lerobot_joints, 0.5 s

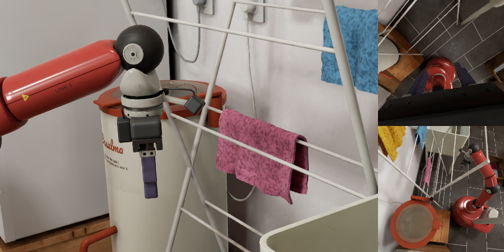R joints 18 5 2 64 0 110 -16, 430 -112 815, 1 -1 -100, 0 -100 1, 65. Torso joints 72. Camera 402 -1091 1215, 9 95 -30, 99 -11 -4
{"j1.pos": 18.3, "j2.pos": 5.2, "j3.pos": 1.7, "j4.pos": 64.1, "j5.pos": -0.4, "j6.pos": 109.7, "j7.pos": -16.5, "grip.pos": 59, "t1.pos": 71.6}

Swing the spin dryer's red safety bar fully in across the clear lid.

{"j1.pos": 9.1, "j2.pos": -2.2, "j3.pos": 9.0, "j4.pos": 69.8, "j5.pos": -3.1, "j6.pos": 102.9, "j7.pos": 1.5, "grip.pos": 47, "t1.pos": 71.6}
